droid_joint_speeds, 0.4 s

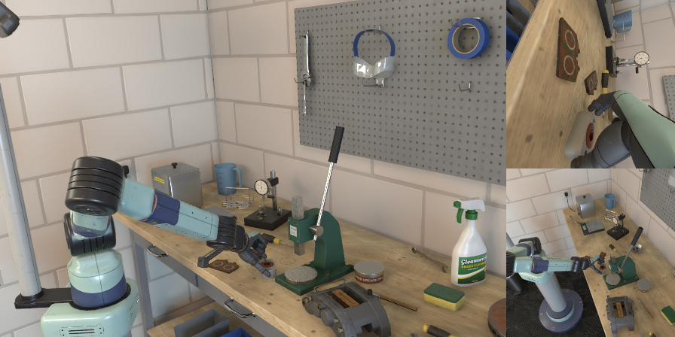R joints 64 57 69 123 1 11 -130, 475 82 26, 62 13 -78, -15 99 5, 79, tips 15 1 125, 24 95 126, 6 96 125, -9 40 66, -21 39 59. Camera 504 -1213 668, -3 96 -26, 100 1 -7

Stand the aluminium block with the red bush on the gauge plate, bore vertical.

[-0.01, 0.01, -0.01, -0.01, -0.01, 0.00, 0.00, 0.10, 0.000, -0.009, -0.002, 0.000, 0.005, -0.001, 0.000, 0.002, 0.000, -0.002, -0.001, 0.000, -0.001, 0.000, 0.003]
